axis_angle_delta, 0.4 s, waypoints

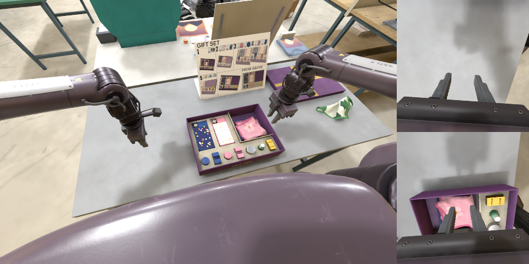R 419 -438 136, -1 0 -100, -100 1 1, 28. L 447 130 144, 0 0 -100, -100 0 0, 45. Base. Head -14 60. Camera 121 -17 693, 48 -12 -87, -24 -97 0

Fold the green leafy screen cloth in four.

right position: 0.0 0.0 0.0; rotation: 0.99 -0.08 0.08 0.1
left position: 0.0 0.0 0.0
base: 0.0 -7.2 -0.1
